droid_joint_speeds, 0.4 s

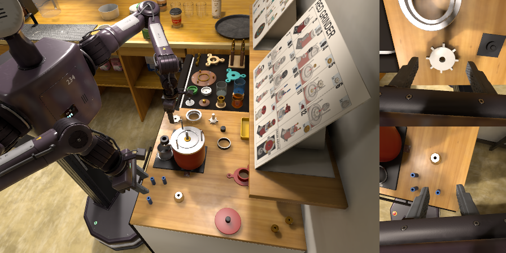R joints 120 48 -108 123 -68 5 -46, 464 -121 200, 30 19 -93, 54 -84 0, 43. L joints 114 76 -131 129 -73 -6 -31, 335 306 38, 0 0 -100, 16 -99 0, 77. Torso joints 774. Base. Camera 777 -353 856, -32 57 -76, 91 41 -7

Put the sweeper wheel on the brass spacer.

[0.01, 0.00, 0.01, 0.00, -0.01, 0.01, 0.00, 0.61, -0.28, -0.04, 0.12, -0.09, 0.10, -0.10, -0.05, 0.30, -0.005, 0.000, 0.000, 0.000]
